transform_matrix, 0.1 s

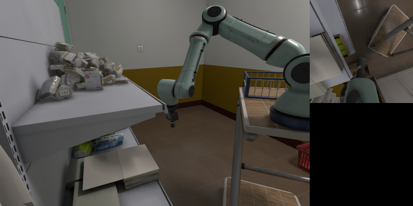R 305 -533 891, -20 5 -98, -66 73 17, 40. Camera 999 -305 1243, -86 -40 -30, -41 91 -3
matrix: -0.723 -0.661 -0.201 0.305 -0.682 0.730 0.048 -0.533 0.115 0.172 -0.978 0.891; gripper: 0.040

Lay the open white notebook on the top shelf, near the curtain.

matrix: -0.711 -0.697 -0.096 0.311 -0.701 0.713 0.025 -0.534 0.051 0.085 -0.995 0.876
